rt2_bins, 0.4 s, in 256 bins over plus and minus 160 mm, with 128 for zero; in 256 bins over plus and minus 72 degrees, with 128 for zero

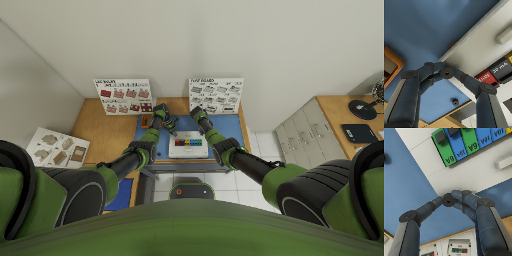R 536 -96 92, 1 1 -100, 35 94 2, 14, tips 0 -17 144, 12 14 145, -12 15 145. L 533 148 91, 1 0 -100, -75 -66 -1, 14, tips 0 16 144, 12 -15 145, -12 -15 145. Base. Head 0 63. Camera 96 -1 1027, 45 0 -89, 0 -100 0

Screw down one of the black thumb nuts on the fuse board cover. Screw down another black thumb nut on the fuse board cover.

0 128 129 128 128 128 45 255 128 129 127 128 127 128 128 127 128 128 129 128 128 128 46 255 128 128 128 128 128 128 128 128 128 128 128 128 128 128
